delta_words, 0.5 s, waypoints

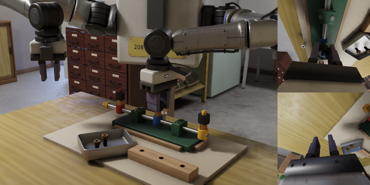R -258 261 1018, 0 100 0, 100 0 8, 26. L 54 322 936, 0 100 0, -72 0 -69, 28. Base. Camera 417, 0 29 96, 100 0 0

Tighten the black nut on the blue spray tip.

R right 0 L away 1 cw 44 close 5 B500500500
